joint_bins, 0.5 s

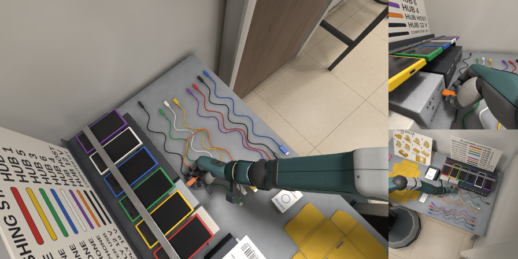R joints -38 85 67 -26 58, 612 481 39, 5 69 -73, 100 -8 -1, 3, tips 13 34 123, 16 59 125, 6 45 63. Torso joints 815. Base. Camera 552 484 719, 26 -17 -95, -66 -75 -5

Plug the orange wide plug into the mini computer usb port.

128 128 128 128 128 0 129 128 128 128 128 128 128 128 128 128 128 128 128
